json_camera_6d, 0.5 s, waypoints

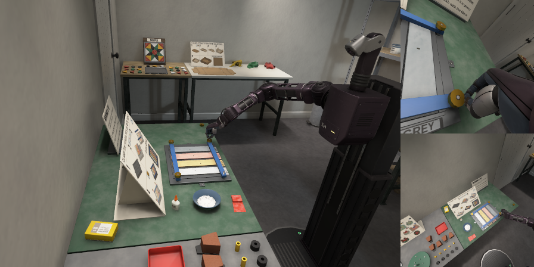R 59 29 1511, -8 89 45, -84 -31 45, 0, tips 11 46 97, 14 48 102, 6 37 54, -8 34 48, -18 34 44. Base. Camera 765, 7 -88 -46
{"arm": {"position": [0.059, 0.029, 1.511], "rotation": [-0.542, 0.340, -0.769, -0.836, -0.309, 0.453], "gripper": 0.000, "thumb": [0.011, 0.046, 0.097], "index": [0.014, 0.048, 0.102], "middle": [0.006, 0.037, 0.054], "ring": [-0.008, 0.034, 0.048], "little": [-0.018, 0.034, 0.044]}, "base": [0.000, 0.000, 0.000]}

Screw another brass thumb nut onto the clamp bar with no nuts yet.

{"arm": {"position": [0.049, 0.038, 1.488], "rotation": [-0.526, 0.336, -0.782, -0.847, -0.297, 0.442], "gripper": 0.007, "thumb": [0.011, 0.020, 0.104], "index": [0.013, 0.059, 0.105], "middle": [0.006, 0.036, 0.059], "ring": [-0.008, 0.034, 0.053], "little": [-0.018, 0.033, 0.048]}, "base": [0.000, 0.000, 0.000]}
